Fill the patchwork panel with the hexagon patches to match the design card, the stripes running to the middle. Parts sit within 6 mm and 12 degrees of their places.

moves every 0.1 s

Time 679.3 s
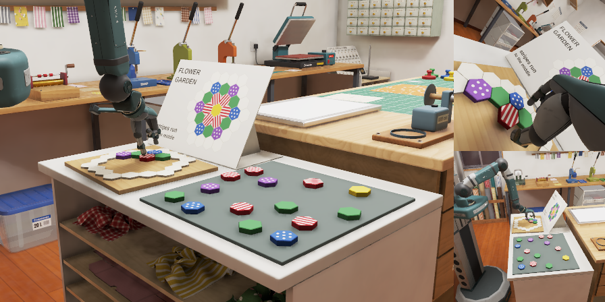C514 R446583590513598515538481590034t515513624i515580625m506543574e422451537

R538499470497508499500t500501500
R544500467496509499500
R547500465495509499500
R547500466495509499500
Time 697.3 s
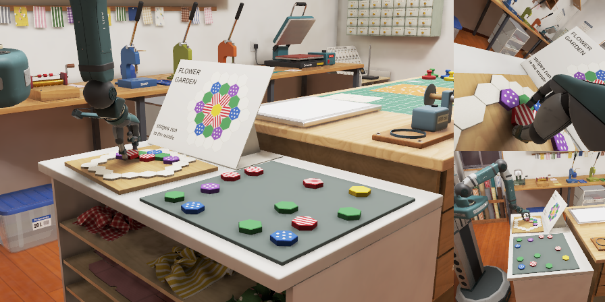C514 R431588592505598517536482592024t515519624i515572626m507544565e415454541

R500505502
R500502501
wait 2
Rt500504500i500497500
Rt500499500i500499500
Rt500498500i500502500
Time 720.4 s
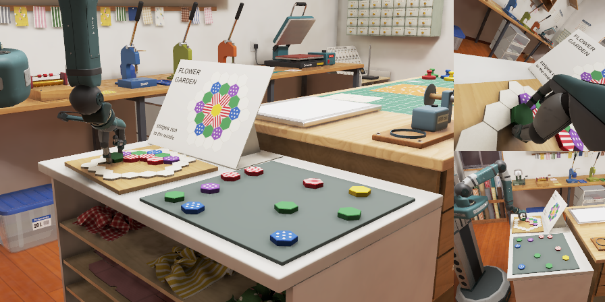C514 R420589591499598521537481591024t517519624i515572626m506544564e411455543

R501500499
hold
R501500499t499505499i500494499
Rt500502500i500498500
Rt500499500i500501500
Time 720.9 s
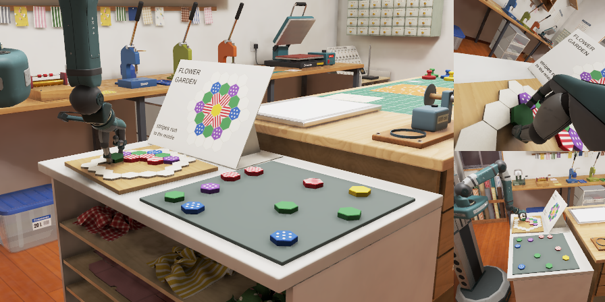C514 R420589590499598521538481591025t516518624i515573626m506544564e411456543

Rt500497500i500503500
Rt500495500i500505500
Rt499494500i500507500m500499504
Rt499498500i500505500m500499507
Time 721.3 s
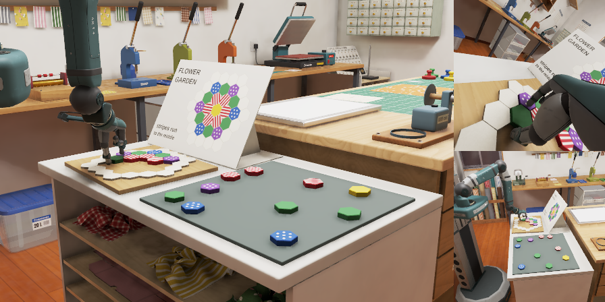C514 R421589590499598521538481591033t516513625i515579626m506544567e411456543

Rm500499507
Rm500500505
R500499500m500500503
R500497500i500499500
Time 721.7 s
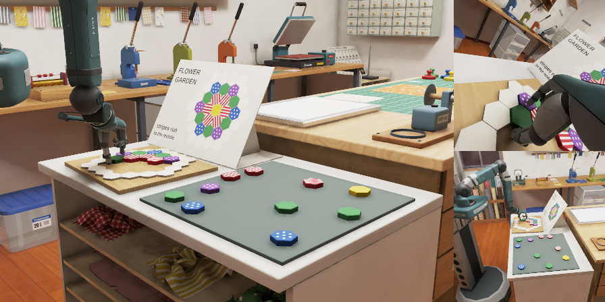C514 R421589590499598521538481591033t515513624i515580626m506543573e411455543

R500492500m500500501
R501487499
R505485496500501500500
R511487493499503500500
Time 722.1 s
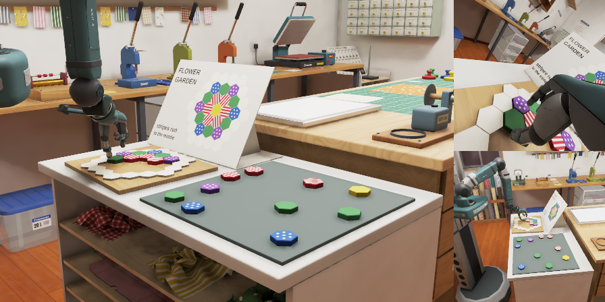C514 R421584590500598521538481590033t515513624i515580626m506543574e411451541

R522493487498505500500
R533498481498507499500
R543500476497508498500
R549500474496509498500
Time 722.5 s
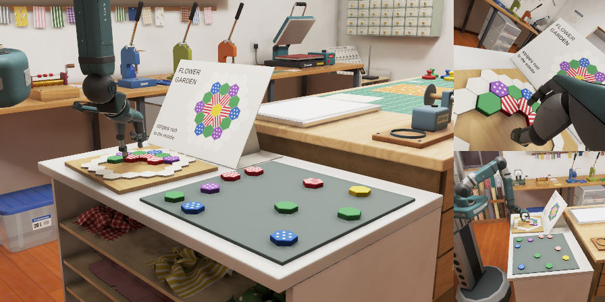C514 R437583581503598517547484587033t515513624i515580626m506543574e419448537

R552500474496510498500
R553500475496510498500
R554499476496510499500
R555499477496509499500
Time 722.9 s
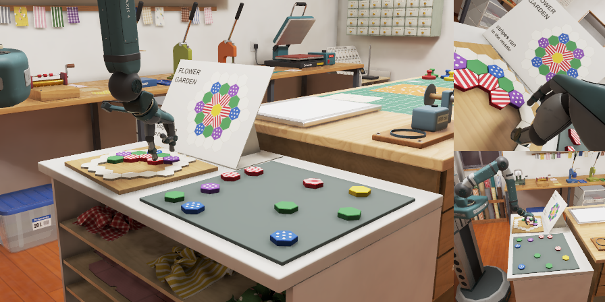C514 R459582572507599511559487580033t515513624i515580626m506543574e431447530

R555500477496509498500
R555500478496508498500
R555500478496508499500
R556499478497508499500
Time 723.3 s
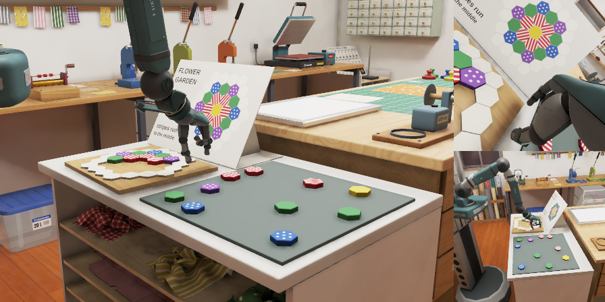C514 R481583564509599505568491573033t515513624i515580626m506543574e441448522

R556499478497508499500
R555500478497507499500
R554500477497507499500
R554500477497506499500
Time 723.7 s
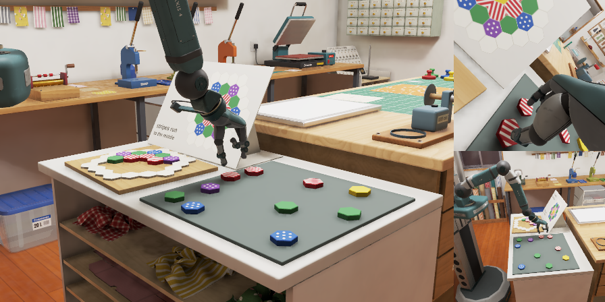C514 R502583556510599500575493566033t515513624i515580626m506543574e450451514

R554499476497506500500
R554500475497506500500
R553499475498506499500
R552500474498505499500
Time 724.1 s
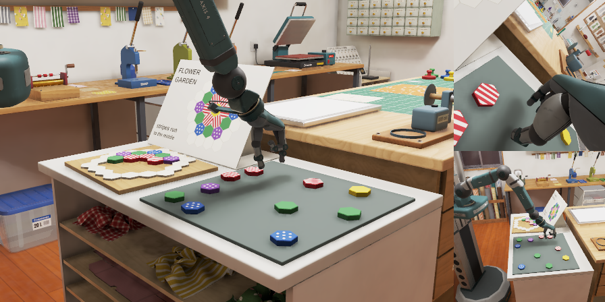C514 R527583546510599495581495559033t515513624i515580626m506543574e457457507

R552500473497505500500
R552499473498505500500
R551499472498505499500
R550500470498505499500
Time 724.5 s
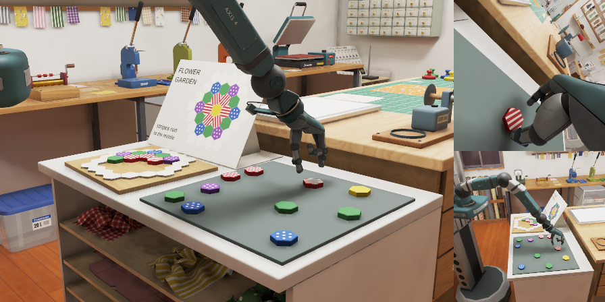C514 R549583535509599490585497553033t515513624i515580626m506543574e464466499

R549500469498505500500
R547501470498504500500
R540504474498503499500
R532509479499502499500
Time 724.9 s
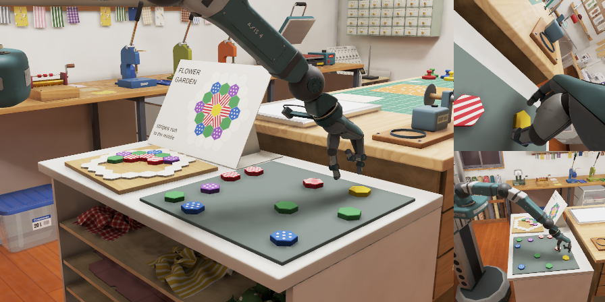C514 R567584524508599487588499548033t515513624i515580626m506543574e469481493

R521515486499502499500
R511518492
R504516496
R501512499
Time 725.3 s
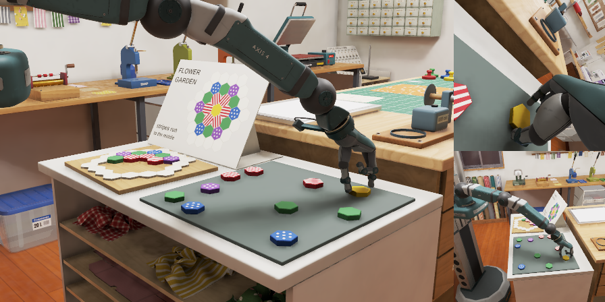C514 R571590521508599486588499547033t515513624i515580626m506543574e469495490

R500507500
R500504500
hold
hold
hold
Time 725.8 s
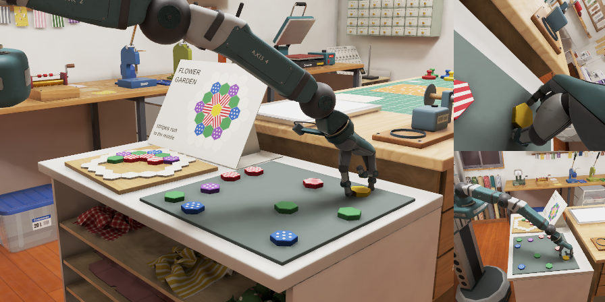C514 R572592521508599486588499547033t515513624i515580626m506543574e469498490

R500500500501500499500t500503500i500497500
R500499500501501498500t500506499i501494499m500500498
R500499499501500498500t500505500i500494500m500500501
Rt500504500i500494500
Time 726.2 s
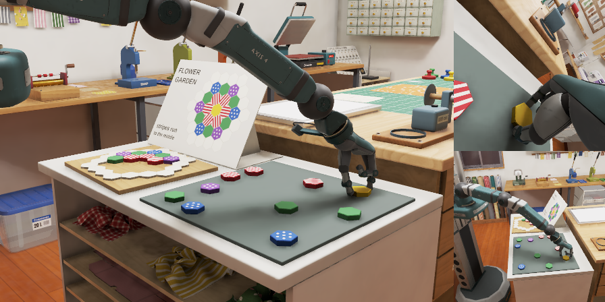C514 R572592521511599487588496547026t516518624i515574626m506543574e469496490

Rt500503500i500499500
Rt500502500i501497499m500501500
Rt500506499i501494499m500500497
Rt500505499
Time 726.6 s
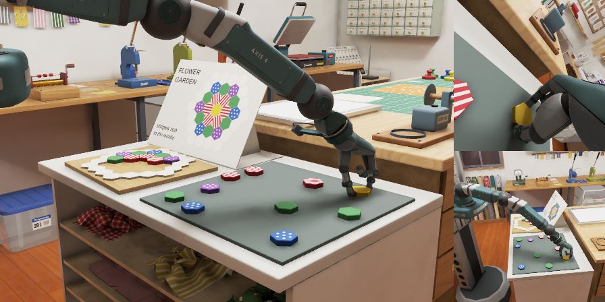C514 R572592521511599487588496547024t515519624i516573625m506543573e469496490

R499500500502502501500t500506499i500493499m500500497
R499500500503505502500m500500497
R499500499505507504500m500500497
R499500498506509504500m500500497
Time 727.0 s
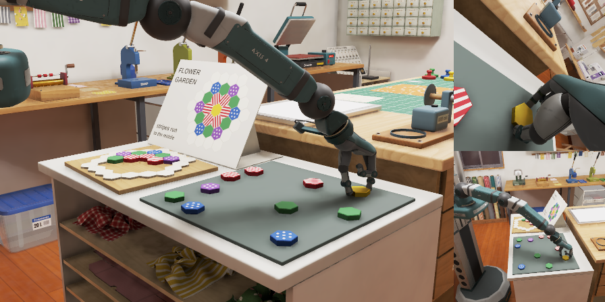C514 R571592521507599490591498541024t515519624i515573625m506543569e469496490

R499500498505508504500
R499500498504506503500t500505499i500495499m500500498
R499500499502504501500t500502500i500498500m500500501
Rt500499500i500501500
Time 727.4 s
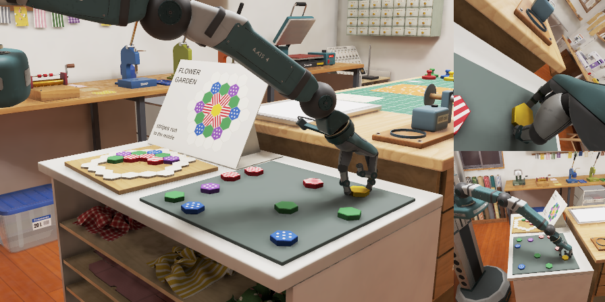C514 R571592520502600496595499532024t515519624i515573625m506543567e469496489

R499500499501500498500t500497500i500502500
Rt500498500i500502500
Rt500504500i500496500m500500505
R500500500500500499500t501509499i501492499m500500502
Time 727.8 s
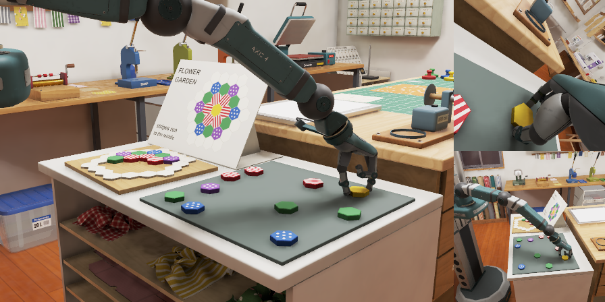C514 R571592520504600497595497532025t515518624i515574625m506543571e469494489

Rm500501498
Rt500507499i501493499m500500497
Rm500500497
Rm500500497
R500497500m500500497
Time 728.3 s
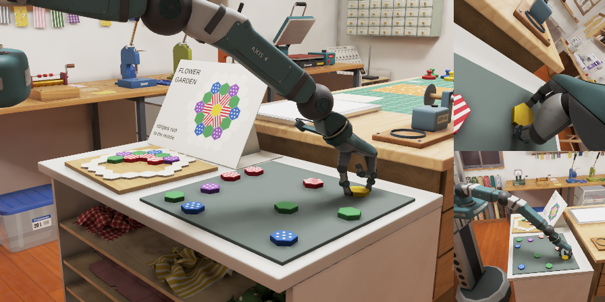C514 R571592520505600497595496532024t515519624i515573625m506544567e469494489

R500493500
R499487501
R497481502m500501499
R491480506500499500500
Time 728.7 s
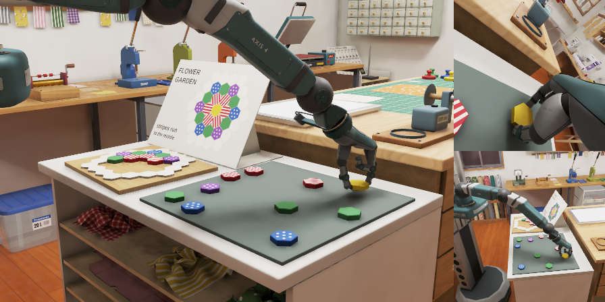C514 R570588520505600497595496532024t515519624i515573625m507544565e470487490

R482485512500498500500
R471492519500496500500
R461497524500495500500
R454499528500494499500
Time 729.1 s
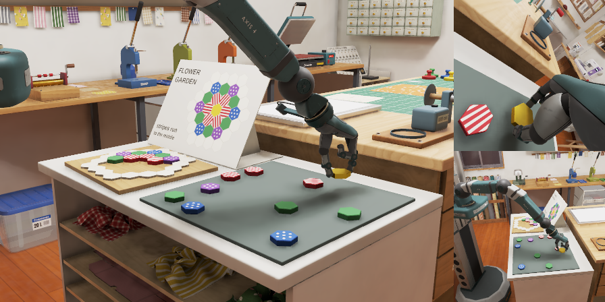C514 R559583527506600498593495537024t515519624i515573625m506545565e468473494

R450500529500493499500
R449500529500493499500
R449500528501493500500
R448500527501492500500
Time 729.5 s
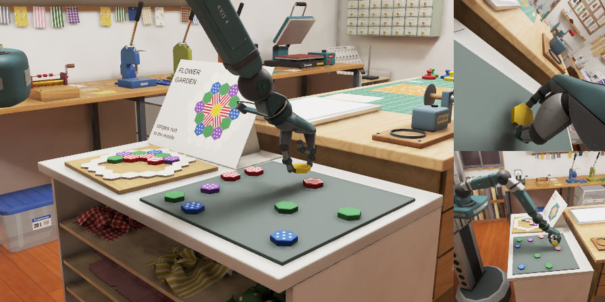C514 R537582539508600499588493546024t515519624i515573625m506545565e462461501

R448500527500492499500
R448501526501492499500
R447501525501492499500
R446500525501491499500
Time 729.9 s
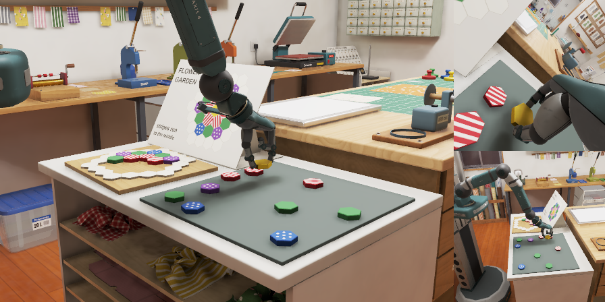C514 R516582548511599502582490556024t515519624i515573625m506545565e455454508

R446500524501491500500
R447500524501490500500
R446501523501490499500
R445500523501489499500
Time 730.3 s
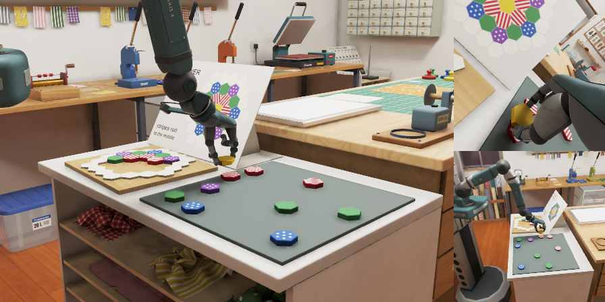C514 R493582557512599504573488567024t515519624i515573625m506545565e447450516

R445500523501489499500
R446500524502489499500
R446501524502489499500
R446501525502488499500
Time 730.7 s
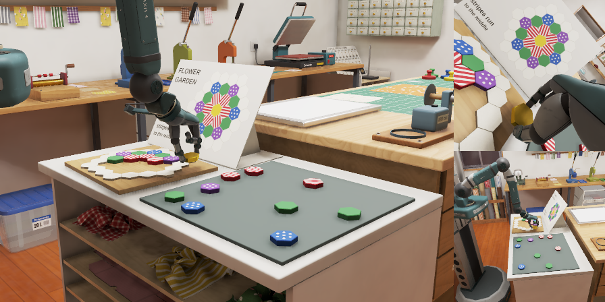C514 R471582566513599508561485578024t515519624i515573625m506545565e438448524

R446500526502487499500t501507499
R447500527502487499500
R449500527502488500500
R455501526502489500500
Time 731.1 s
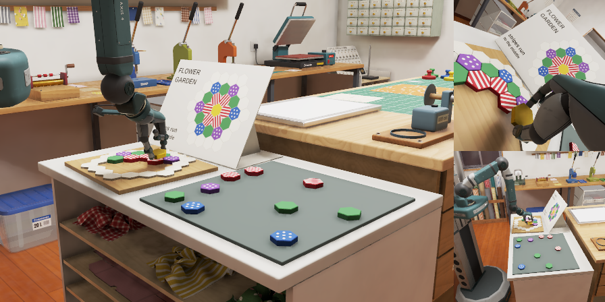C514 R449582577513598513546482587024t515519624i515573625m506545565e427448533

R463503522502491500500
R475505515501494500500
R486507508501496500500
R493506504
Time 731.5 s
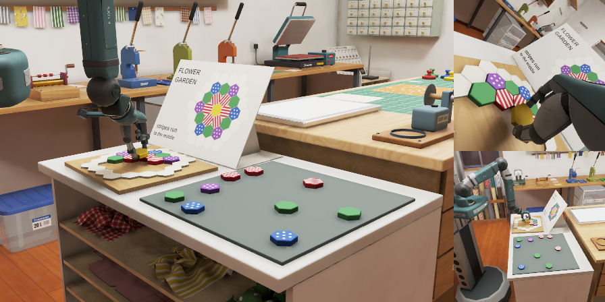C514 R438584583512598516537481591024t515519624i515573625m506545565e420451537

hold
hold
hold
R500502500
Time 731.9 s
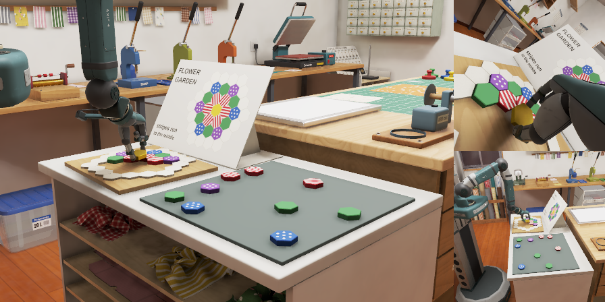C514 R437585583512598517536480591024t515519624i515573625m506545565e420451538

R500504499499500501500
R500506499
R500508500
R501507502
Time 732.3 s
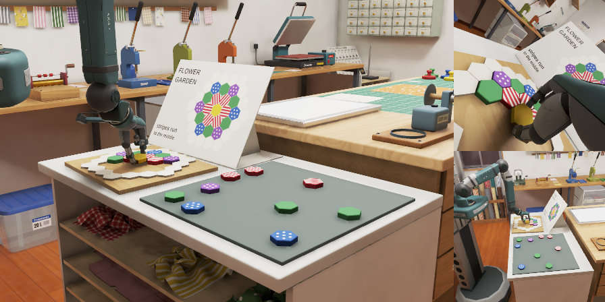C514 R437588583511598516537481591024t515519624i515573625m506545565e420453539

R501505502
hold
R500501500
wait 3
Rt501505499i500495499
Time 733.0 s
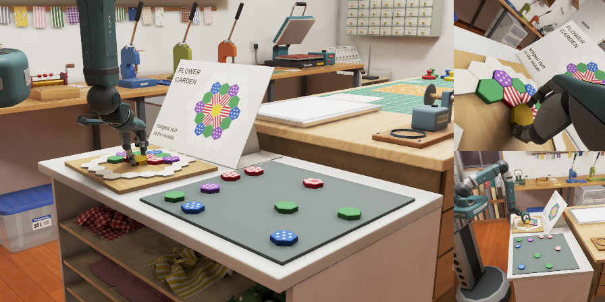C514 R437589584511598516537481591024t515519624i515573625m506545565e421455539

Rt500502500i500498500
Rt500499500i500501500
Rt500497500i500503500
Rt500495500i500505500
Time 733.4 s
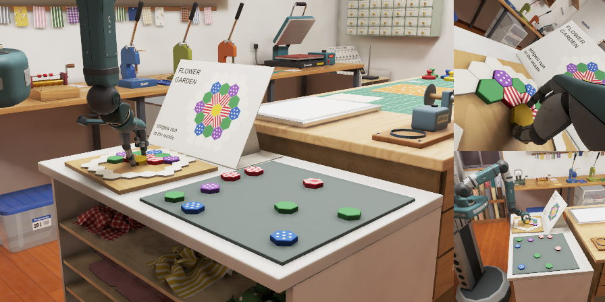C514 R437589584511598516537481591027t515517624i515574625m506545565e421455539

hold
Rt500498500i500504500m500500502
Rm500499503
hold
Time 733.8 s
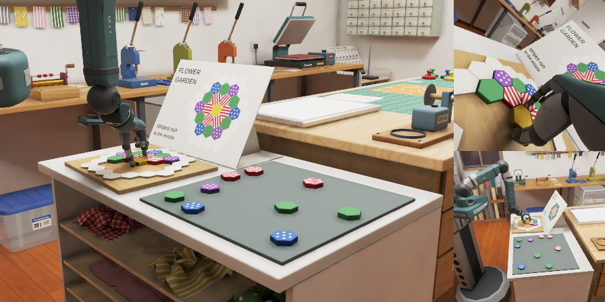C514 R437589584511598516537481591032t515514624i515579625m506544566e421455539

R500499500
R500497500
R500491500m500500502
R501486499m500500504
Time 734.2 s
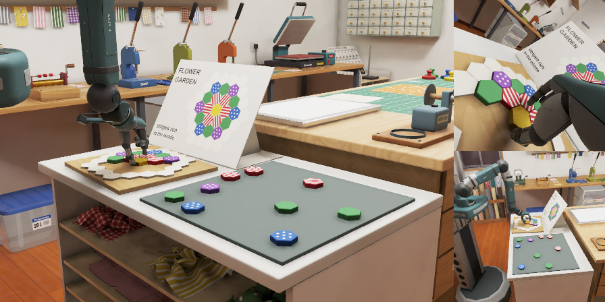C514 R437587584511598516537481591032t515514624i515580625m506544568e420453539

R506486497500501500500m500500505
R512488495499502499500m500500504
R523493490498503499500
R534497485497505498500
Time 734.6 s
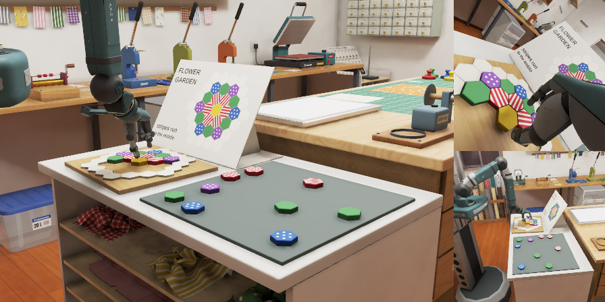C514 R442583582513598514539482590032t515514624i515580625m506543573e422449535

R544500479497507497500m500500501
R550500476496507497500
R552500473495507496500
R552499472496507496500
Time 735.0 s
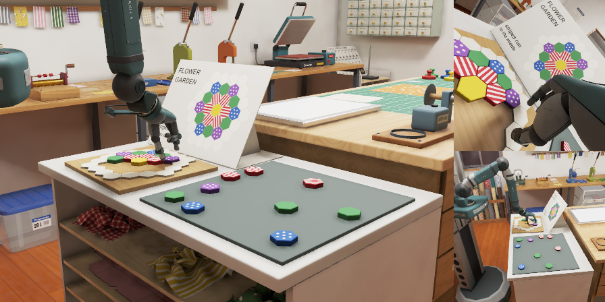C514 R460583574517598508546485587032t515514624i515580625m506543574e433448529

R551500471496507497500
R550500470495507497500
R550500468495507497500
R549499467496507497500
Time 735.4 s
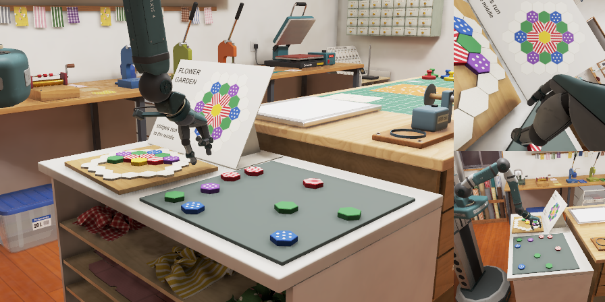C514 R481583562522598500554488583032t515514624i515580625m506543574e443449520

R548500466496506497500
R547500465495506497500
R547500463495506498500
R546500462496506498500
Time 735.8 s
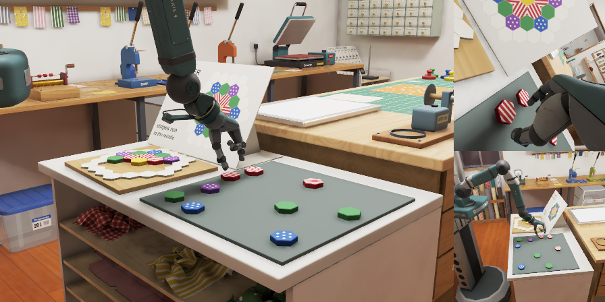C514 R503583547525596491562491578032t515514624i515580625m506543574e451450511

R544500461496506497500
R543500460496505497500
R542500459496505498500
R542500458496506498500
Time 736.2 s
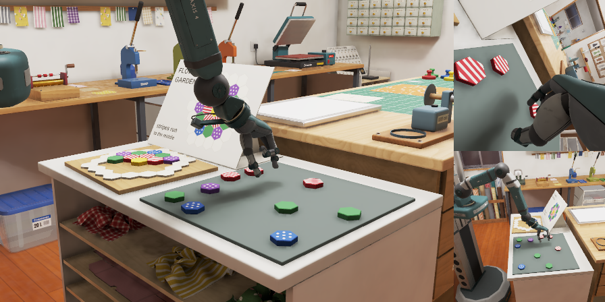C514 R522583531527595483568494573032t515514624i515580625m506543574e459453501

R540499457496505498500
R538500456496505498500
R537500455496505499500
R537500454496505499500
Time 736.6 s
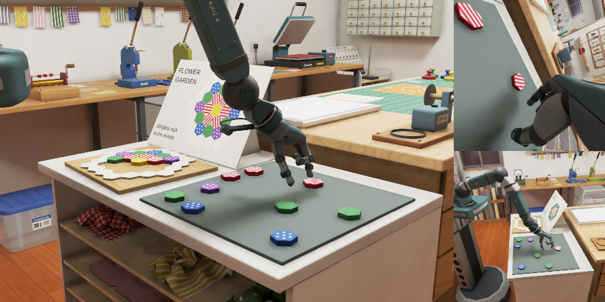C514 R536583516528593476573496569032t515514624i515580625m506543574e464457491

R535500454496505498500
R533500454496505498500
R528504458497504499500
R523508465497503499500
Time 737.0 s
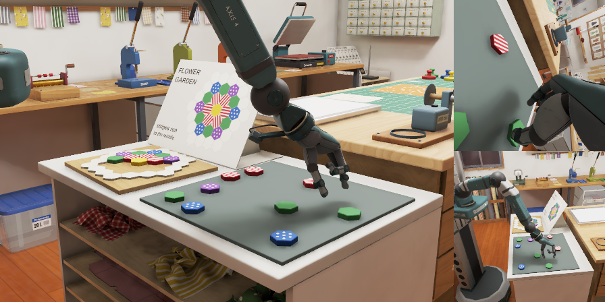C514 R551583497527591469577498563032t515514624i515580625m506543574e468462482

R515513476498502499500
R508517486
R503517494
R501514497
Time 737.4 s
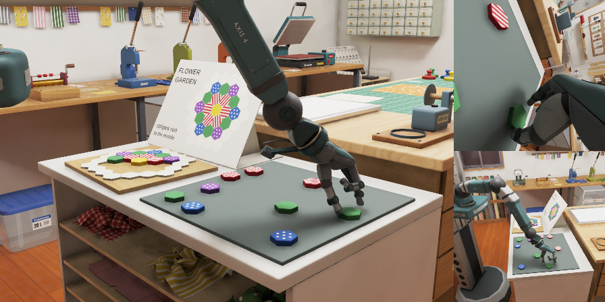C514 R557590488527590466579499561032t515514624i515580625m506543574e471470479

R500508499500500500500
R500503500
hold
hold
Rt500505500i500495500
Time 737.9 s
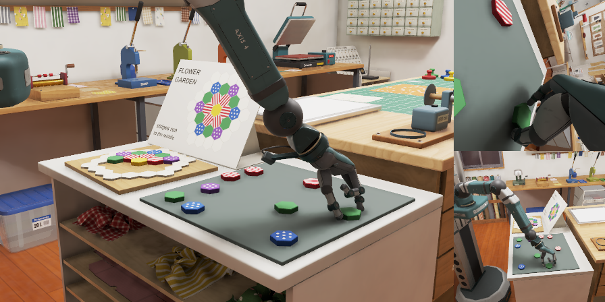C514 R557592488527590466579499561032t515514624i515580625m506543574e471472479

hold
Rt500505500i501495500
Rt499504500i500495500
Rt500504500i500495500
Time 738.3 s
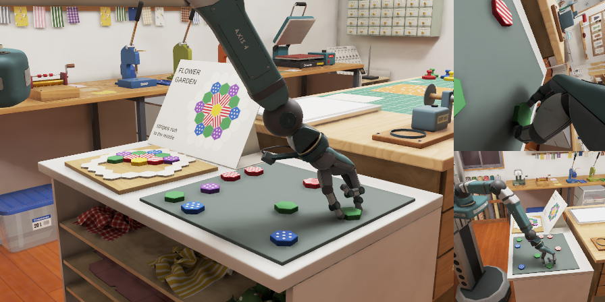C514 R557592488527590466579499561026t515518624i515575625m506543574e471472479

Rt500501500i500498500
Rt501505499i501494499m500500497
Rt501506499
R500500500501501500500t501508499i501493499m500500497
R500500499503503501500t500507499m500500497
